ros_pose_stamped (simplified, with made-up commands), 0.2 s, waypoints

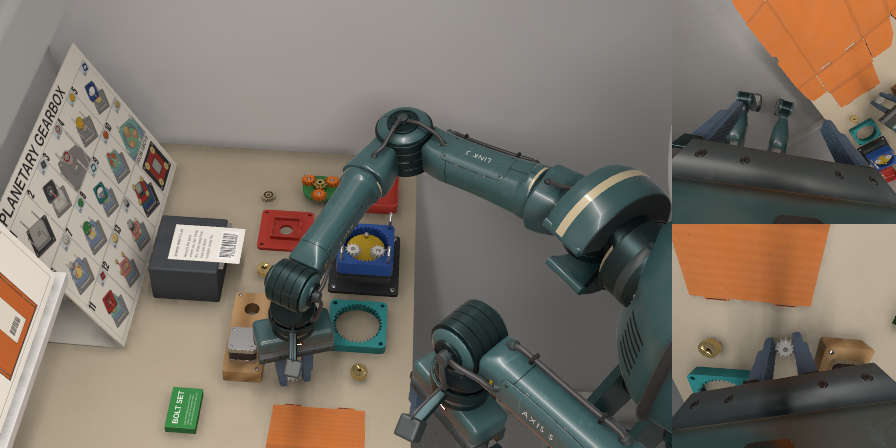R 427 -400 13, -1 0 -100, 95 -31 0, 25. L 410 -73 246, 0 0 -100, 0 -100 0, 110. Base. Camera 877 372 1268, -39 -58 -72, -84 54 2
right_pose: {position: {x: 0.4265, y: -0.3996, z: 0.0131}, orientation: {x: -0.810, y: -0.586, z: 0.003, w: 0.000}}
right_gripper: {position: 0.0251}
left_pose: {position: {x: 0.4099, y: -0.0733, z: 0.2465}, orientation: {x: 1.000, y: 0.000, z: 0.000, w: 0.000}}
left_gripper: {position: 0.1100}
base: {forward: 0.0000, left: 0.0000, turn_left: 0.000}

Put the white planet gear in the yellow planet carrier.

right_pose: {position: {x: 0.4247, y: -0.4013, z: 0.0176}, orientation: {x: -0.811, y: -0.584, z: 0.003, w: 0.000}}
right_gripper: {position: 0.0151}
base: {forward: 0.0001, left: -0.0001, turn_left: 0.000}
